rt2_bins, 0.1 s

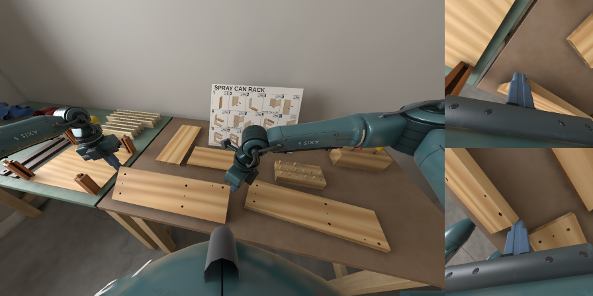R 392 -40 84, 3 18 -98, 80 -59 -8, 0. L 484 395 85, -4 -18 -98, 24 -96 17, 0. Base. Head 0 42. Camera 113 0 514, 74 0 -67, 0 -100 0

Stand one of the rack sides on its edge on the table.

0 124 132 133 128 128 128 254 124 132 133 128 128 128 255 128 128 128 128 128
